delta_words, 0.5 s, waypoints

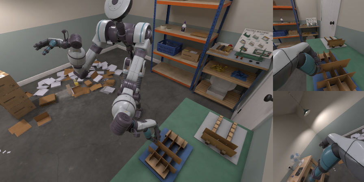R -702 351 853, -65 22 -73, -75 -7 65, 119, tips 21 -14 152, 30 130 154, 6 130 155. L 95 676 335, 42 86 -30, -66 6 -74, 0, tips 21 -48 153, 30 -66 154, 6 -67 154. Base. Camera 793, -2 67 74, 100 3 0

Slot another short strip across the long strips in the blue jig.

R right 0 tipaway 0 L right 1 down 15 near 1 tipaway 0 open 1t502484494i499511496m500505497 B500500500
